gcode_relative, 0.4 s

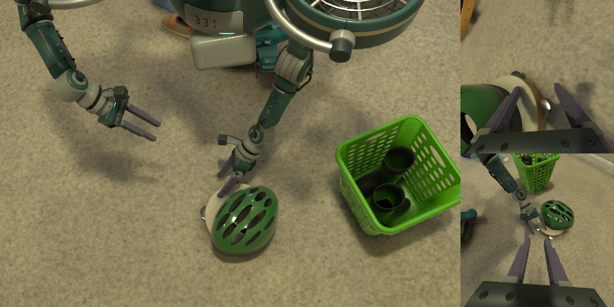R 289 -138 339, -4 65 -76, 100 0 -4, 28. L 294 16 47, 47 -44 -76, -88 -26 -39, 72. Camera 726 217 1344, -38 -14 -92, -23 97 -5

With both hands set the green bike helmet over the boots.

T1 G91 G1 X3.7 Y2.5 Z-0.1 A0.1 B-0.1 C0.0 S28.4
T2 G91 G1 X-46.9 Y-48.0 Z0.8 A-2.3 B-0.5 C-8.0 S70.2
